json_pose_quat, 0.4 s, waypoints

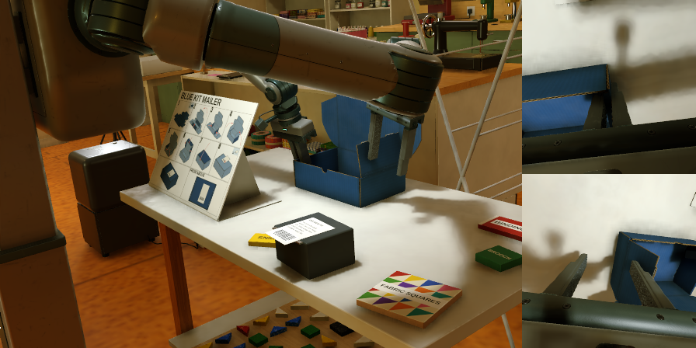R 682 -127 116, 3 25 -97, -6 97 25, 80. L 660 166 31, 26 2 -97, -7 100 1, 9. Base. Camera -246 -1100 516, 49 82 -29, 84 -54 -10
{"right": {"position": [0.682, -0.127, 0.116], "rotation": [0.020, -0.030, 0.991, 0.128], "gripper": 0.080}, "left": {"position": [0.660, 0.166, 0.031], "rotation": [0.131, -0.033, 0.991, 0.007], "gripper": 0.009}, "base": [0.000, 0.000, 0.000]}

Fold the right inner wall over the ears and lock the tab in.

{"right": {"position": [0.679, -0.088, 0.099], "rotation": [0.068, -0.035, 0.997, 0.005]}, "left": {"position": [0.660, 0.167, 0.032], "rotation": [0.130, -0.034, 0.991, 0.005], "gripper": 0.000}}
